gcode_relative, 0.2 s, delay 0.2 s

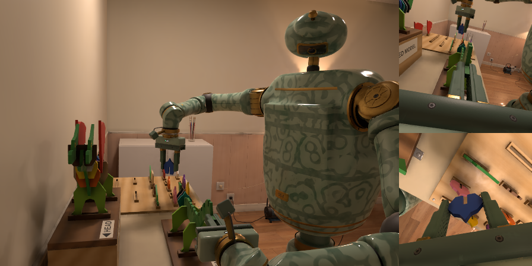R 392 -376 152, 0 0 -100, 61 -79 0, 49. L 462 144 161, -17 -98 1, -98 17 0, 6. Base. Camera 745 693 428, -40 -91 -12, -92 40 4

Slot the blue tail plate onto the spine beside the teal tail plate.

T1 G91 G1 X5.2 Y43.3 Z6.8 A-0.2 B-0.1 C7.7 S39.0
T2 G91 G1 X0.0 Y0.0 Z0.0 A0.0 B0.0 C0.0 S0.0
